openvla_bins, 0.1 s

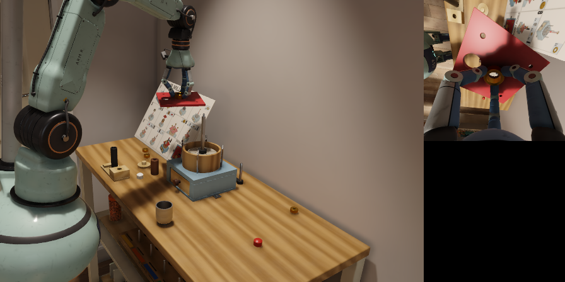R -111 -166 1303, -5 93 36, 97 -4 25, 31, tips 0 -23 146, 19 11 145, -22 13 146. Base. Camera 641, 5 -93 -36

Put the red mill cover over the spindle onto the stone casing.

145 133 118 129 112 121 29 128 128 128 128 128 128 128 127 128 128 128 128
